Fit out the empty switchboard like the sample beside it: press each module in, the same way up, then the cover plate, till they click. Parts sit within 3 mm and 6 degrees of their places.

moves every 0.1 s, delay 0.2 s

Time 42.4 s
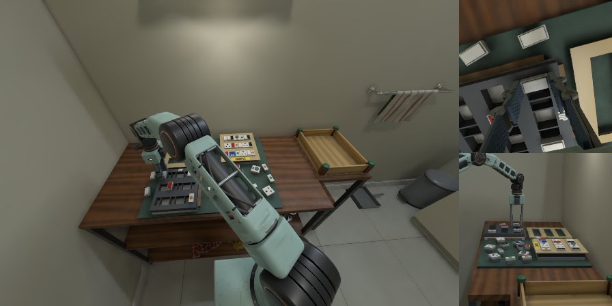C544 R413656378499600501492499600044e473554323

R500500500499500499513
hold
R500500500500500500500
hold
hold
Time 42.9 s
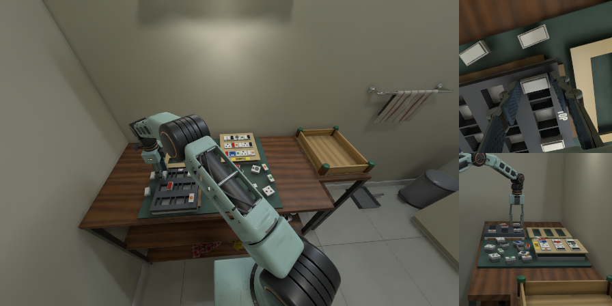C544 R413656378500600500492500600057e473554323

hold
R499496498
R497487495
R490483486500496500500
R481486474500491500500
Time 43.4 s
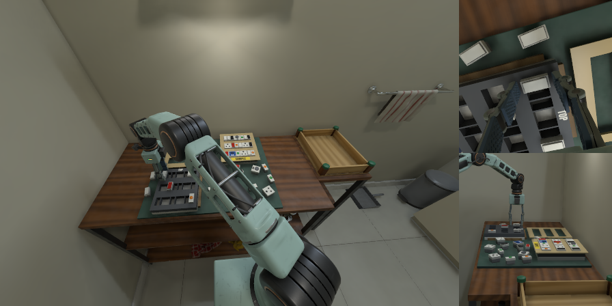C544 R413655378500600500492500600057e473554323

R474493463500487500500e487492482
R470499458500484500500e484496480
R475507464500487500500
R483513476500492500500
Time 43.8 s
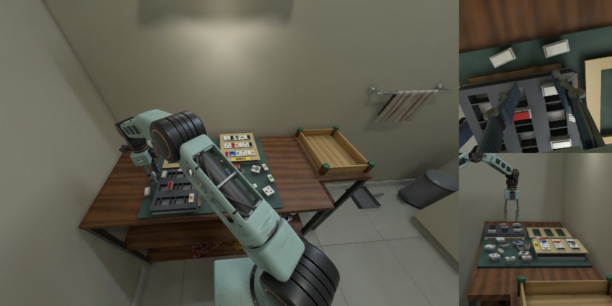C544 R405650368499600500481500598057e470549317

R491514487499496500500
R496508495499498500500
hold
hold
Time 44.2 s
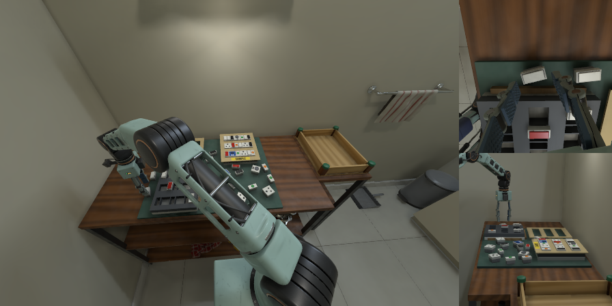C544 R397654356500600500467500594057e466551313

hold
R501505500500501500500
R502510500500502500500
R501513500
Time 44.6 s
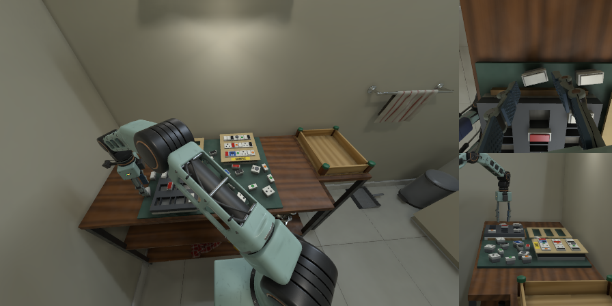C544 R397654356500600500467500594057e465551313

R501513500
R500509500
R500504500500500500476
R500501500
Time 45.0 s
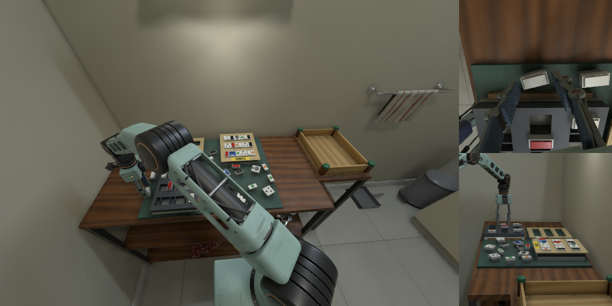C544 R398659356500600500468500595057e465553314

hold
hold
hold
hold
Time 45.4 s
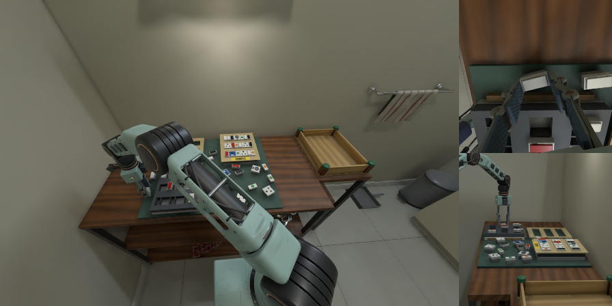C544 R398660356500600500468500595045e465554314

R500498500
R500484500
R502468502500501500500
R513461514500504500500
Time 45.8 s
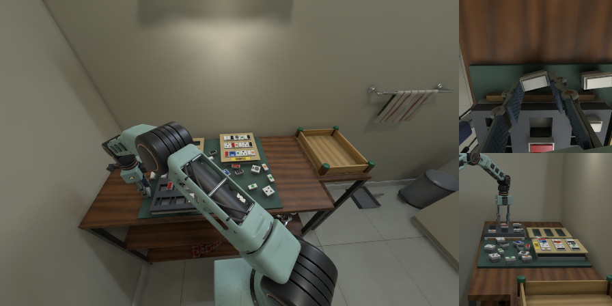C544 R398660356500600500468500595044e465554314

R526464528500509500500
R537479539500513500500
R540494542500514500500
R535504537500512499500
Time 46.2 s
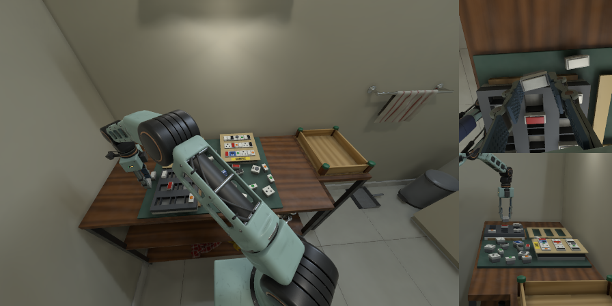C544 R403645362500600500475500597044e470546314

R525506527500508499500
R513504513500504500500
hold
R500500500
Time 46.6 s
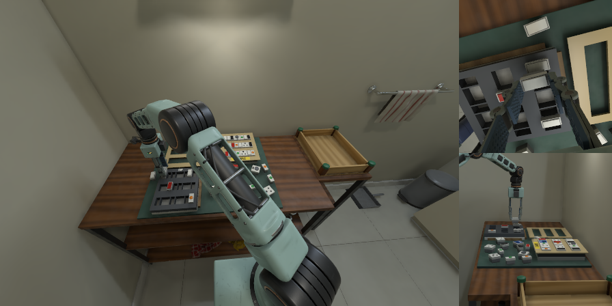C544 R418645378500600500492500600044e477545321

hold
hold
hold
R500507500
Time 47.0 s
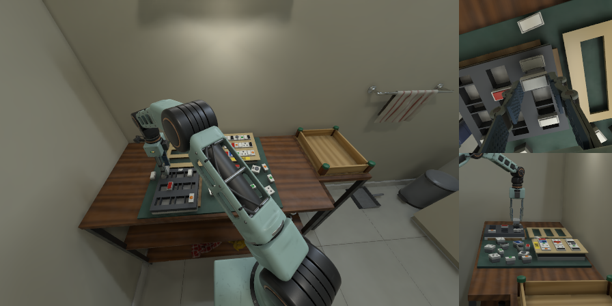C544 R419645379500600500493500600044e478545321

R500515501
R500517501
R500514500
R500513499
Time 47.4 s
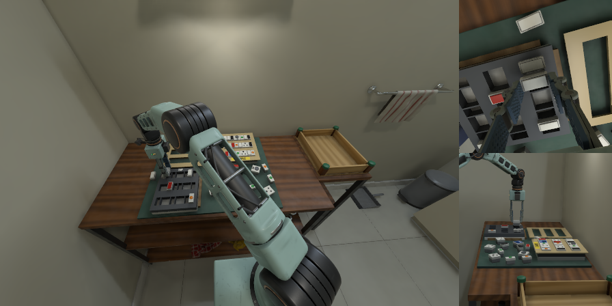C544 R419650379500600500493500600044e477546322

R500515500
R499521500
R499522500
R499515500
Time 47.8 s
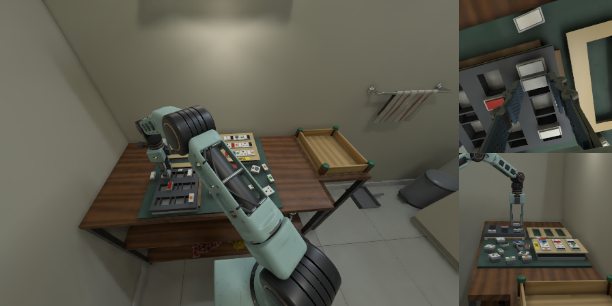C544 R419654379500600500493500600044e476549323

R499507500
R499502500
hold
hold
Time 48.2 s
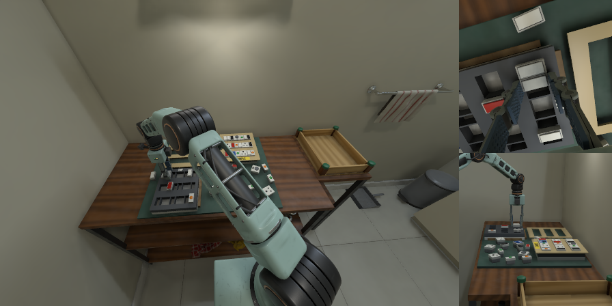C544 R419655379499600501493499600044e476549323

R500500500500500500500
hold
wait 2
R500501500500500500513
hold
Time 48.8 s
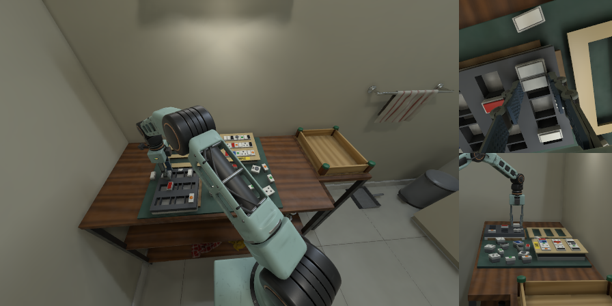C544 R419655379499600501493499600044e476549323

hold
hold
R501496501
R504488504
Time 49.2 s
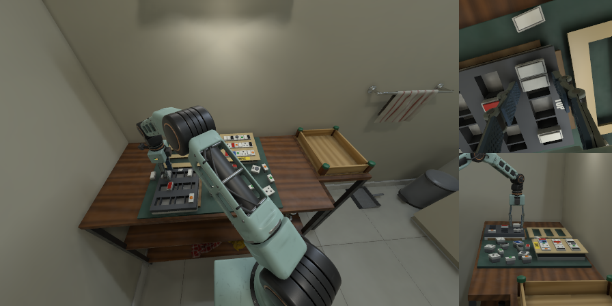C544 R419656379499600501493499600057e476549323

R512483511499504499495
R527486522499513500500
R538492532500522500500
R544496537500528500500
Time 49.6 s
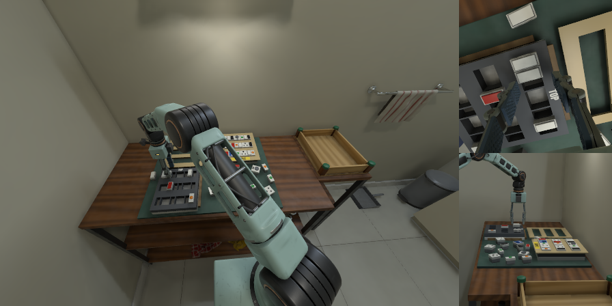C544 R423651382500600500498500600054e478547323

R545499537500531500500
R546501537500531500500
R546501538500531500500
R546500538500532499500
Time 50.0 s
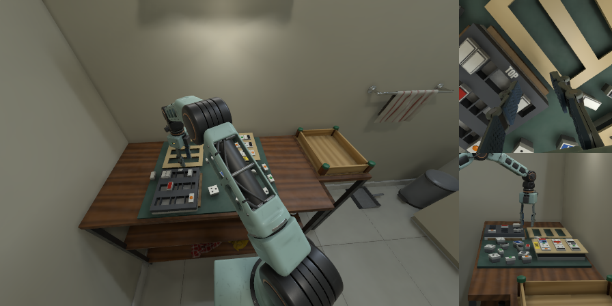C544 R442649398500600500540500592052e486547329

R546501538500532499500
R545502537501530500500
R540505533501525500500
R529512524500516500500
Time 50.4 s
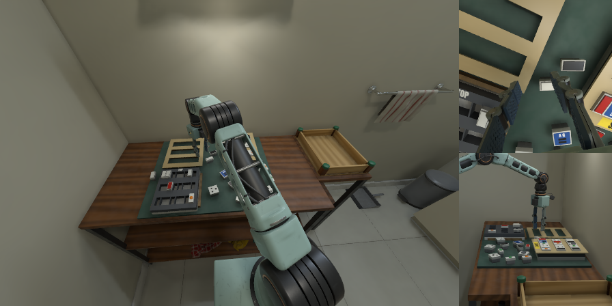C544 R463649414500600500578500563052e493552336

R517515514500507500500
R507509506
R501501501501500499500
hold
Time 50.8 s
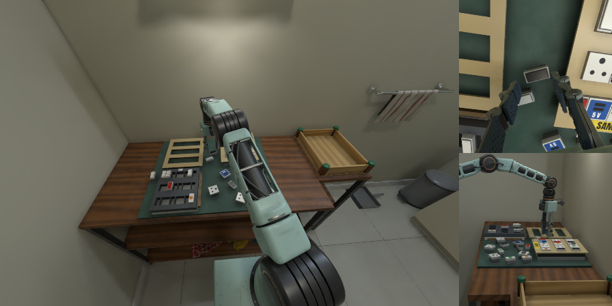C544 R474654423500600499589501545052e499561342

hold
R499506505500500500505
R497512509500501500500
R498516507
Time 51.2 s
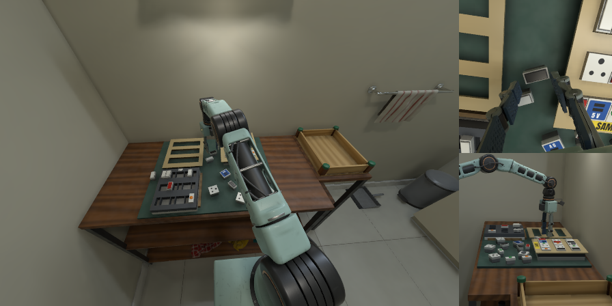C544 R474654424500600500589500546052e498561342

R499514503
R500509500
R500504500500500501476
hold
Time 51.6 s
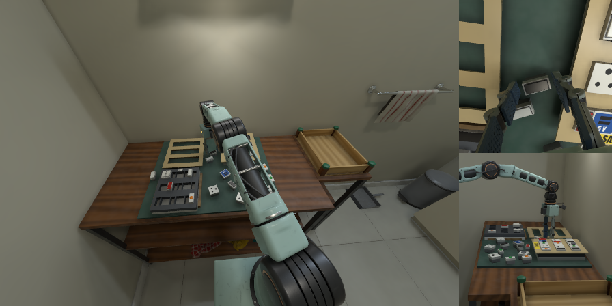C544 R473660426501600500589500545057e498569345

R500500500
hold
hold
hold
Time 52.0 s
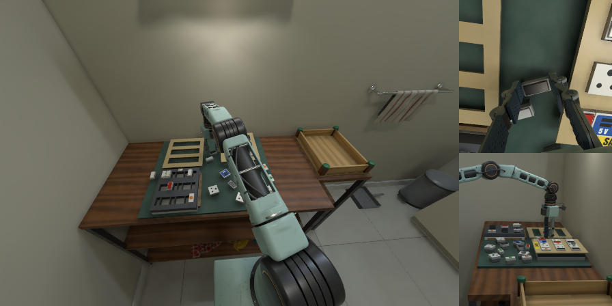C544 R473660426500600500589500545044e498570345

R500498500
R500485500
R498470499500501500500
R490462490500508499500
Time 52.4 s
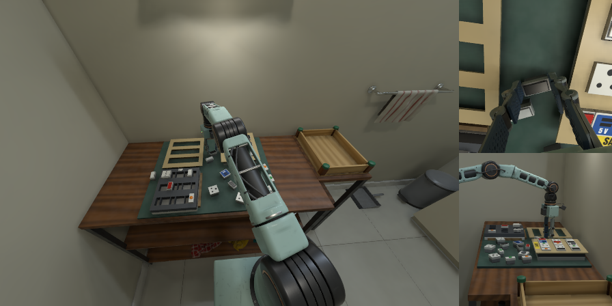C544 R473660426500600500589500545044e499569345

R480464480500517499500
R474476474500526499500
R473490473500534500500
R472499472500537500500
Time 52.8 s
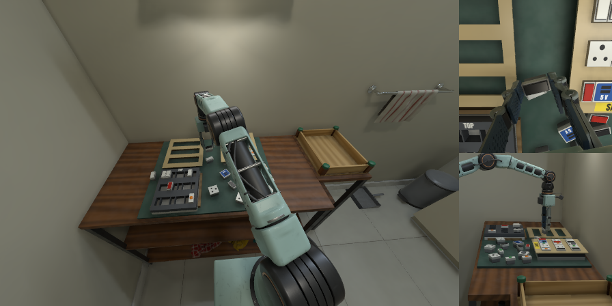C544 R467645420500600501596500528044e496558340

R471500471500538500500
R471499471500538500500
R472500472500538500500e477491478
R471500472500538500500e477493478
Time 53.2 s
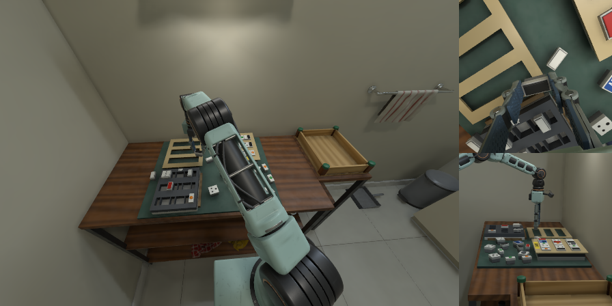C544 R455644408500600500596500473044e487549331

R471500471499538500500e478495478
R471500471500538500500e479495478
R472500471500538500500
R472500472500537500500
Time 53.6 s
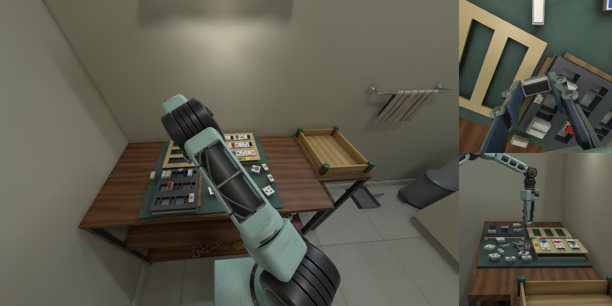C544 R442643396500600500566500425044e478546322

R472501472500536500500
R474504474500527500500
R479506479500517500500
R488504488500509500500
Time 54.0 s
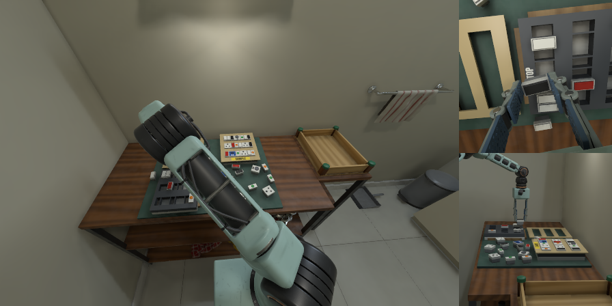C544 R430644384500600500518500402044e470544312

R496501496
R500500500
hold
R500501500
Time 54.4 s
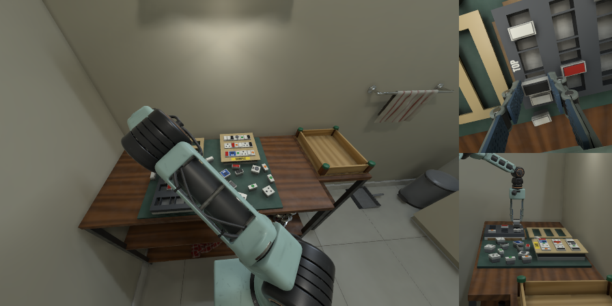C544 R425645379500600500507500400044e466545308

R500507500
R500514501
R500515501
R500513501
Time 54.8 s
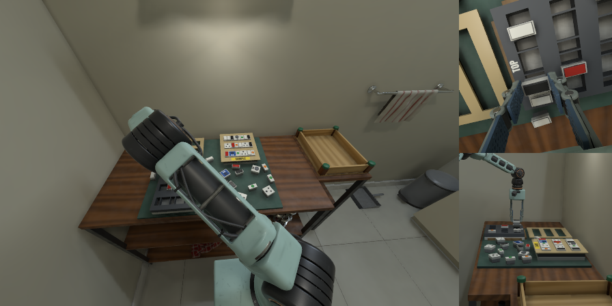C544 R425647379500600500507500400044e466545308

R500514500
R500515500
R500519500
R500520500
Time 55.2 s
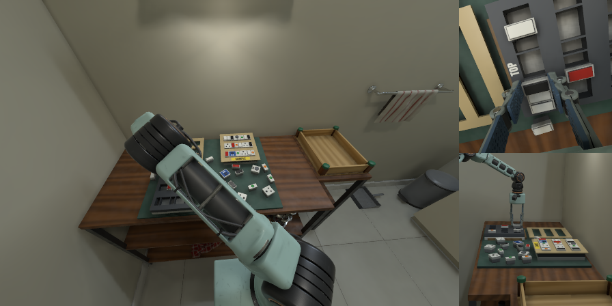C544 R425653380500600500507500400044e465548310

R500512500
R500502500
R500501500
R500500500
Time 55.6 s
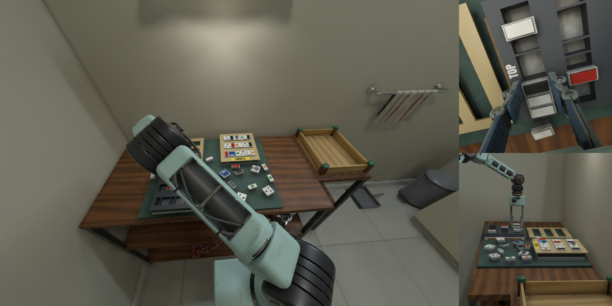C544 R425655380500600501507501400044e464550311

hold
hold
R500500500499500500513
hold
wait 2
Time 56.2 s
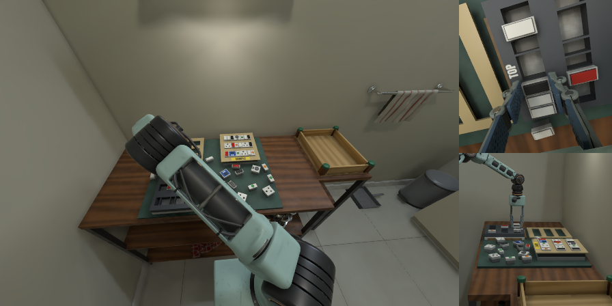C544 R425655379500600500507500400046e465549310

R503495499
R509485498
R524481496500494500500
R543487494500484500500
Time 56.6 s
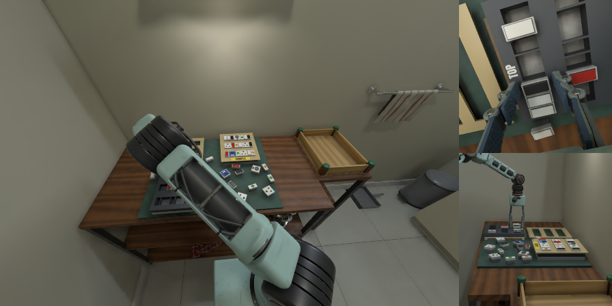C544 R426655379500600500507500400057e465549310

R556494492500474500500
R561497490500468499500
R562499490499465499500
R562500490499464499500
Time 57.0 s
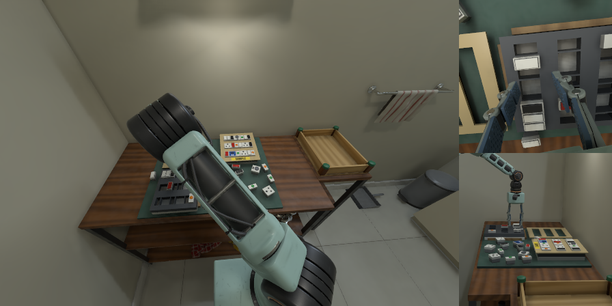C544 R442649377499600500529500404057e474535308

R562500490499464500500
R563499489499463500500
R562499490499463499500e535482500
R563500491500463499500
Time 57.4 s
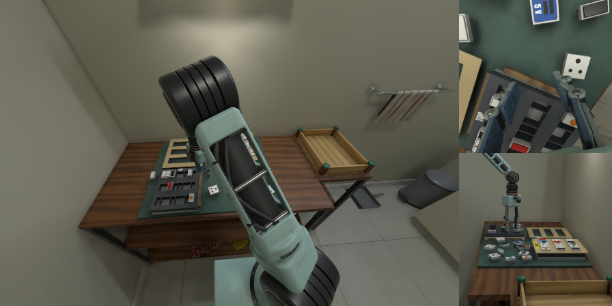C544 R469649372500600500574501433057e490523308

R562500491500464499500
R562500490499464499500
R562500490499464499500
R563501490499466500500
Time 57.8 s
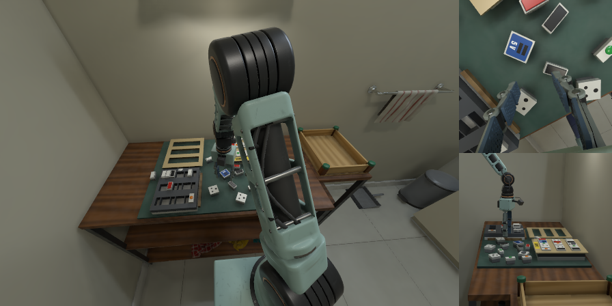C544 R497649368500600501598500481057e507515308

R553506491499474500500
R537515494500486500500
R520516497500495499500
R507509499
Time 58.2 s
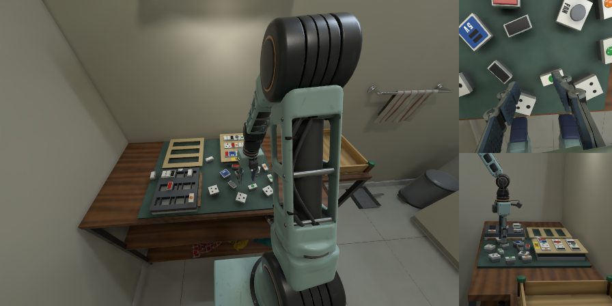C544 R522650363499600500596501529057e522512308

hold
hold
hold
R501505501
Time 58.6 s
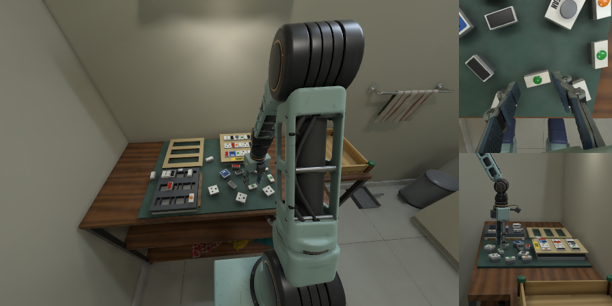C544 R528654362500600500594500533057e525514311

R502511501
R502514501
R501513501
R500509500
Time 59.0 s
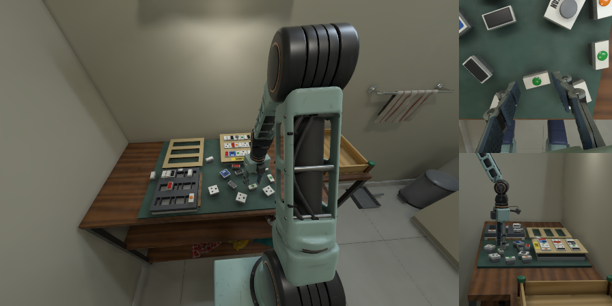C544 R528657362500600500594500533057e525515313

R500504500500500500476
R500501500
hold
hold
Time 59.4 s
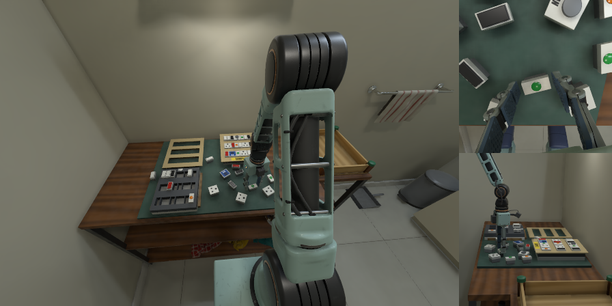C544 R528661363500600500594500533057e525517316

hold
hold
R500498500
R501485500
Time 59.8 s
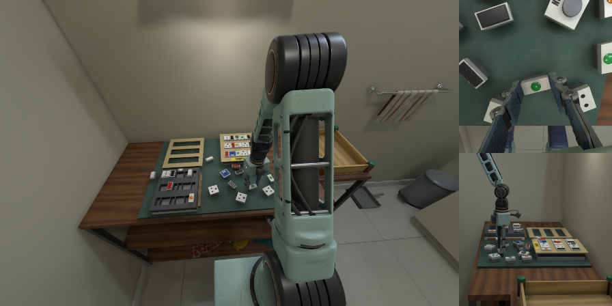C544 R528661363500600500594500533044e525517316

R498471500500499500500
R486462502500497500500
R472463506500493500500
R456475509500484500500
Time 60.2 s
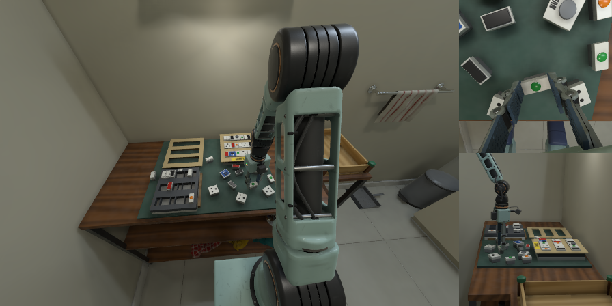C544 R528654363500600500594500533044e525514311

R446490510499477500500
R443498511500474500500
R442500512500473501500
R441501511500473501500
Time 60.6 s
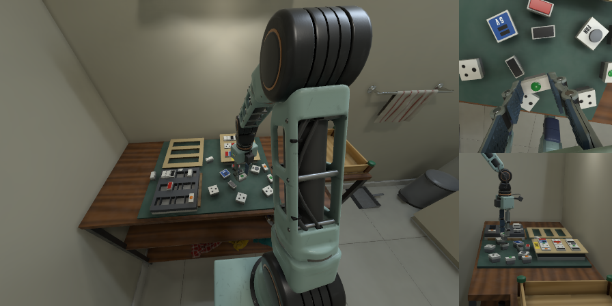C544 R511643366500600500585500553044e520511306

R442501511500473500500
R442500512501473501500
R443500511501473501500e478515513
R443500511500473501500e476518514
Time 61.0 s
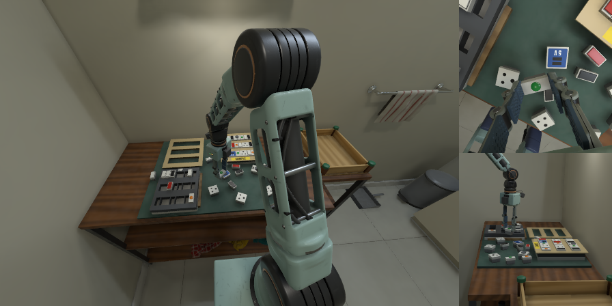C544 R486643371501600499556500583044e512516311

R443501511500473501500
R443501511500474501500
R445501511501477501500
R456504509501484501500
